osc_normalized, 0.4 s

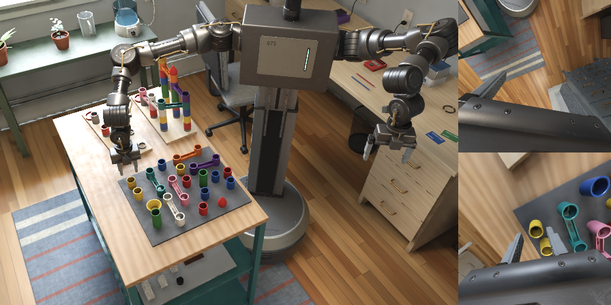R 429 -581 102, 0 1 -100, -41 91 1, 48. L 539 329 419, 1 0 -100, 0 100 0, 110. Base. Camera 1524 -93 1368, -70 -6 -71, -11 99 3

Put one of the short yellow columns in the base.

[0.047, 0.035, -0.130, 0.000, 0.000, 0.000, 0.13, 0.000, 0.000, 0.000, 0.000, 0.000, 0.000, -1.00, 0.000, 0.000, 0.000]
